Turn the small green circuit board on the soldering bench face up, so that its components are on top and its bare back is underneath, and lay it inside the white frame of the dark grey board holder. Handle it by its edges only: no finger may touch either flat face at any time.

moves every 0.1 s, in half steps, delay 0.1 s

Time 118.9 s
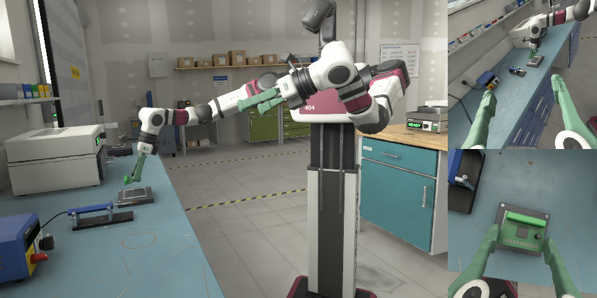C511 R415570516464593489472500596079e477521565 L514509441417537542550516585100e597521457

R501538502
R501546502
R501538502
R501524502499498503500
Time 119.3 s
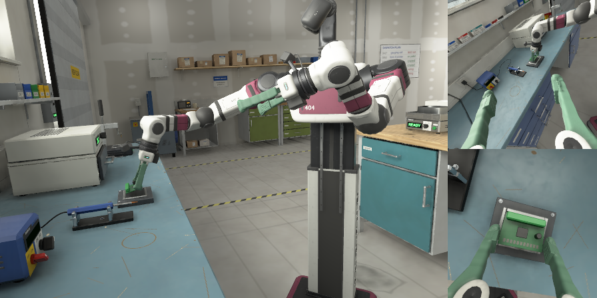C511 R416579516464593489471500596079e478524564 L514509441417538542550516585100e597521457

R501514502
R502510499500500500500
R502506499
R500504500
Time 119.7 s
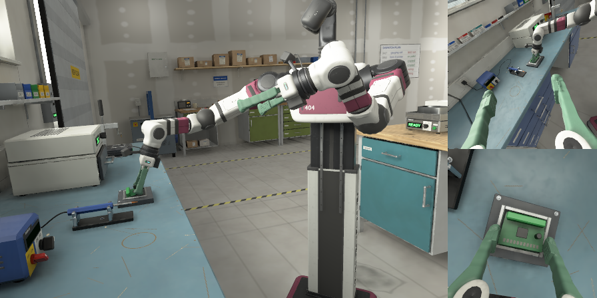C511 R416582516463592489470500596079e479526564 L514509441417537542550516585100e597521457

R500502500
hold
hold
R500500500500500500511
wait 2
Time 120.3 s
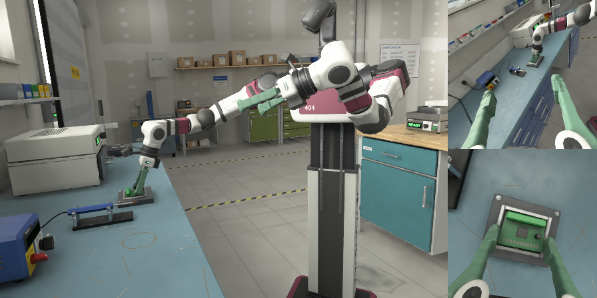C511 R416582516463592489470500596079e479526564 L514509441417537542550516585100e597521457

hold
hold
hold
R503488501
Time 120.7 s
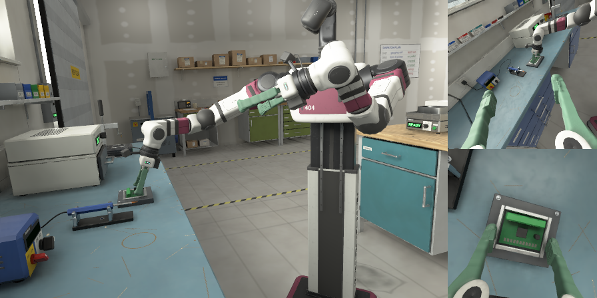C511 R416582516463592489470500596090e479526564 L514509441417537542550516585100e597521457

R507472502
R510452503500500500510
R512434504
R512428504
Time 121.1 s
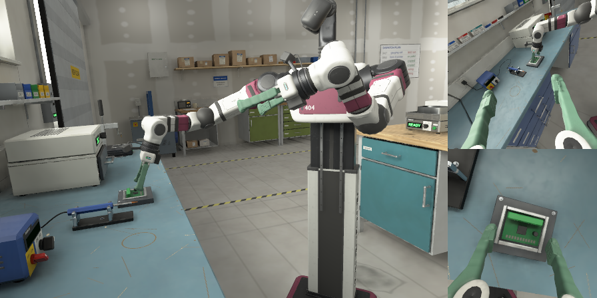C511 R417576517463592489471500596090e478524566 L514509441417537542550516585100e597521457

R510436503
R507450502
R504468501
R503482501
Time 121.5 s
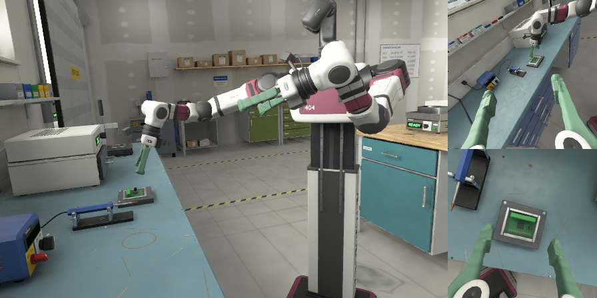C511 R419563517463592489470500596100e476518570 L514509441417537542550516585100e597521457

hold
hold
hold
R502500499
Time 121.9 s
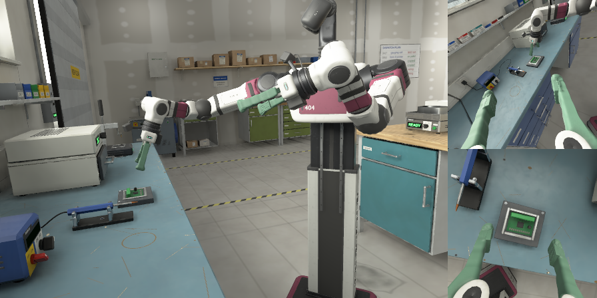C511 R419560517463592489470500596100e476517570 L514509441417537542550516585100e597521457

hold
hold
hold
hold
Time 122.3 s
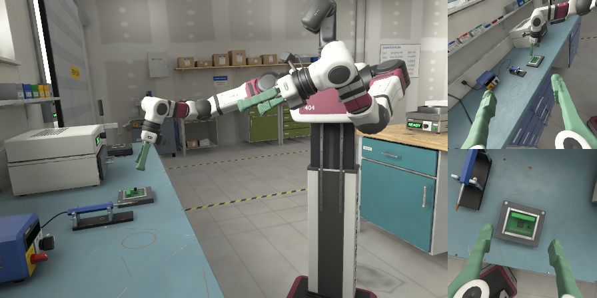C511 R419560517463592489470500596100e476517570 L514509441417537542550516585100e597521457

hold
hold
hold
hold
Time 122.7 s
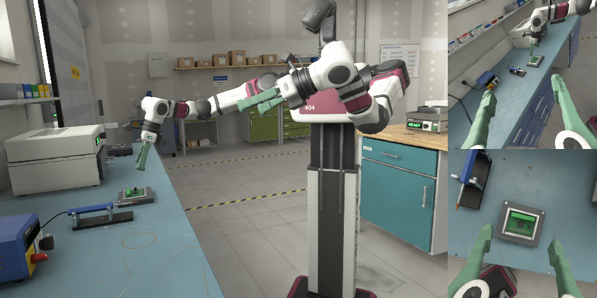C511 R419560517463592489470500596100e476517570 L514509441417537542550516585100e597521457

done
